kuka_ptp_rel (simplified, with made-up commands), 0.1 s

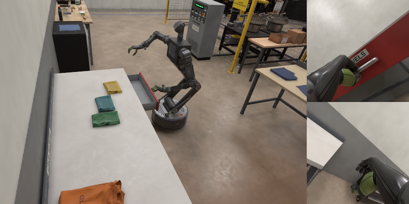R joints 61 83 -75 129 10 -55 85, 494 -347 953, 50 -7 -86, 85 -13 50, 47, tips 15 16 124, 21 78 125, 4 78 125, -13 78 122, -27 80 110. L joints -17 25 -34 90 59 50 -41, 398 187 703, 88 -1 -47, -47 -1 -88, 0, tips 15 -48 121, 19 -55 125, 5 -49 123, -12 -51 120, -27 -63 109. Torso joints 386. Base. Camera 1163 2078 2001, -32 -75 -58, -94 34 8

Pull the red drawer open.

R: GRIP(47.5)
L: PTP_REL {A1 -0.79, A2 0.34, A3 0.14, A4 0.76, A5 0.09, A6 -0.08, A7 -0.18}
L: SET_index({index_x 0.2, index_y -1.9, index_z 0.4})
